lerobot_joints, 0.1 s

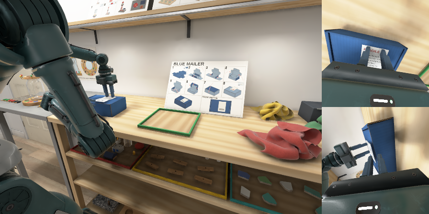R joints 12 13 -69 114 -51 -81 160, 406 -1 87, 95 -1 -32, -32 1 -95, 14. L joints 90 4 -110 60 95 -70 57, 558 4 88, 9 0 -100, 0 -100 0, 30. Torso joints 434. Base. Camera -182 -588 321, 89 32 -34, 33 -94 -3
{"right_j1.pos": 11.9, "right_j2.pos": 12.7, "right_j3.pos": -68.9, "right_j4.pos": 114.0, "right_j5.pos": -50.6, "right_j6.pos": -80.5, "right_j7.pos": 159.9, "right_grip.pos": 13, "left_j1.pos": 89.7, "left_j2.pos": 3.5, "left_j3.pos": -109.9, "left_j4.pos": 60.4, "left_j5.pos": 95.5, "left_j6.pos": -69.8, "left_j7.pos": 56.5, "left_grip.pos": 28, "t1.pos": 434.1, "forward.pos": 0.0, "left.pos": 0.0, "turn_left.pos": 0.0}

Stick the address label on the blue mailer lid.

{"right_j1.pos": 9.4, "right_j2.pos": 11.8, "right_j3.pos": -65.6, "right_j4.pos": 110.6, "right_j5.pos": -49.3, "right_j6.pos": -76.1, "right_j7.pos": 159.6, "right_grip.pos": 13, "left_j1.pos": 88.9, "left_j2.pos": 3.3, "left_j3.pos": -110.3, "left_j4.pos": 59.8, "left_j5.pos": 95.3, "left_j6.pos": -69.3, "left_j7.pos": 56.3, "left_grip.pos": 27, "t1.pos": 434.4, "forward.pos": 0.0, "left.pos": -0.2, "turn_left.pos": 0.0}
